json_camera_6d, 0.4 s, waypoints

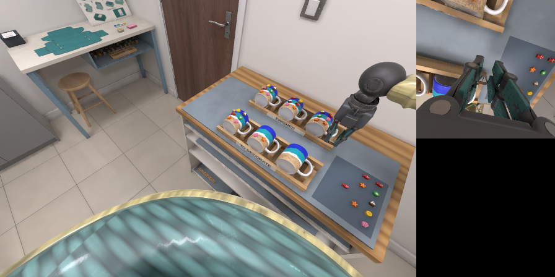R 460 -5 618, 5 64 77, 72 50 -47, 19. Base. Camera 1440, 0 -61 -80
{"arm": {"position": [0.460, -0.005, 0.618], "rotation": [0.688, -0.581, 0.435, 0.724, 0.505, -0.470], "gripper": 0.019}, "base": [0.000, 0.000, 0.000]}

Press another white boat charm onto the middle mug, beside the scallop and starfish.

{"arm": {"position": [0.324, -0.044, 0.649], "rotation": [0.692, -0.575, 0.436, 0.700, 0.389, -0.599], "gripper": 0.000}, "base": [0.000, 0.000, 0.000]}
